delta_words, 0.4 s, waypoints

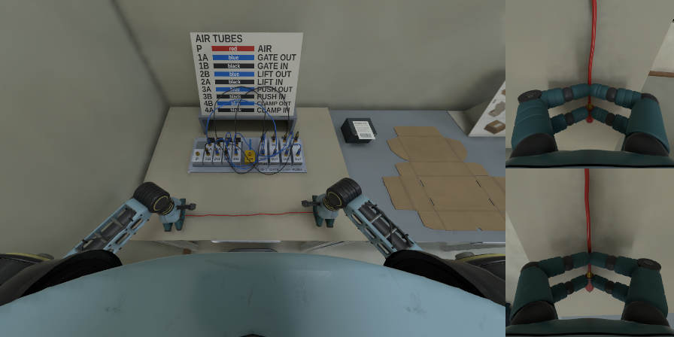R 259 667 178, 3 100 1, 4 -1 100, 0, tips 19 -6 108, 19 6 108, -19 9 110, -19 -10 110. L -284 667 164, -3 100 0, 7 0 -100, 0, tips 19 6 108, 19 -7 108, -19 -9 109, -19 10 109. Base. Head 0 60. Camera 682, 0 87 50, 100 0 0

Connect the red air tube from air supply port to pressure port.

R left 33 up 75 away 17 tipaway 1 cw 7 tipleft 13t500506495i500490492m500487490r500513490 L right 7 up 79 away 28 tipaway 1 ccw 15 tipright 8t500495496i500510493m500512492r500488491 B499500500 E499500
